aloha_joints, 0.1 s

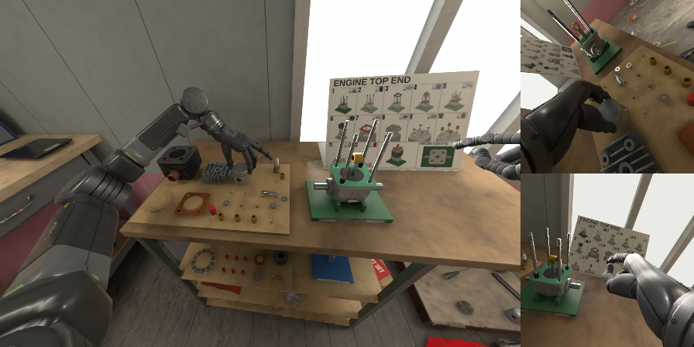R joints -18 117 39 122 -103 25 -111, 529 -191 180, 29 48 -82, 92 9 38, 0, tips 33 78 94, 29 110 121, 5 40 64, -10 38 59, -22 37 55. L joints 89 58 -58 81 111 -90 -53, 533 307 71, 0 0 -100, -20 98 0, 50, tips 9 -18 128, 24 -83 128, 2 -82 130, -17 -145 97, -38 -123 85. Torso joints 169. Base. Head 25 30. Camera 169 39 408, 68 36 -64, 41 -91 -8
[1.562, 1.004, -1.014, 1.416, 1.933, -1.563, -0.919, 0.52, 0.009, -0.018, 0.128, 0.024, -0.083, 0.128, 0.002, -0.082, 0.130, -0.017, -0.145, 0.097, -0.038, -0.123, 0.085, -0.321, 2.034, 0.685, 2.121, -1.803, 0.434, -1.941, 0.00, 0.033, 0.078, 0.094, 0.029, 0.110, 0.121, 0.005, 0.040, 0.064, -0.010, 0.038, 0.059, -0.022, 0.037, 0.055, 0.169, 0.000, 0.000, 0.000, 0.435, 0.525]

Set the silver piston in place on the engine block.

[1.634, 0.993, -1.029, 1.425, 1.937, -1.575, -0.830, 0.36, 0.010, -0.031, 0.127, 0.023, -0.076, 0.128, 0.003, -0.076, 0.129, -0.017, -0.145, 0.097, -0.038, -0.123, 0.085, -0.315, 2.032, 0.685, 2.122, -1.797, 0.437, -1.945, 0.00, 0.032, 0.078, 0.094, 0.029, 0.110, 0.121, 0.005, 0.040, 0.064, -0.010, 0.037, 0.059, -0.022, 0.037, 0.055, 0.168, 0.000, 0.000, 0.000, 0.434, 0.525]
